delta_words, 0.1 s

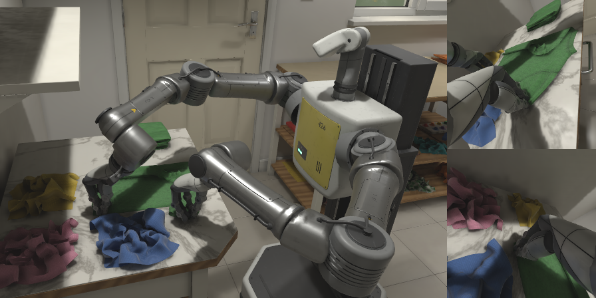R -283 640 807, 0 100 0, -91 0 40, 0, tips 18 45 135, 25 54 136, 7 52 135, -11 51 132. L -54 640 808, -1 100 0, 89 1 -46, 0, tips 17 -43 136, 26 -56 136, 7 -56 135, -11 -51 132. Base. Camera 1457, 2 49 87, 100 -5 0

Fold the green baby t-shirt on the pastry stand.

R right 2 up 2 near 1 tipaway 0t502520492i497489496m499495498r500500500 L down 3 tipaway 0t503478491i497511496m500504498r500500500 B500500500
